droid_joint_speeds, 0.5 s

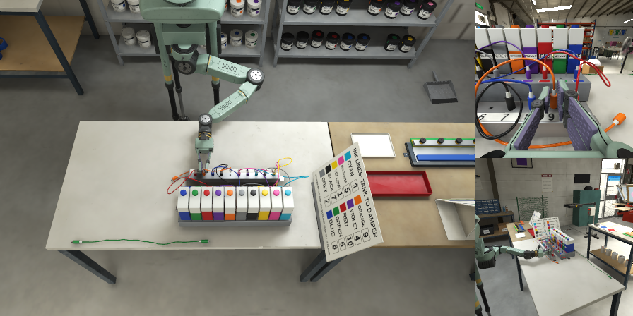R joints -82 81 99 131 7 -48 93, 813 89 72, 100 -2 -8, -2 -100 -1, 12. Torso joints 611. Base. Camera 1559 178 1434, -51 4 -86, 3 100 3

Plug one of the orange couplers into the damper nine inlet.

[0.04, -0.01, 0.05, -0.05, -0.02, -0.01, 0.00, 1.00, -0.002, 0.000, 0.000, 0.000]
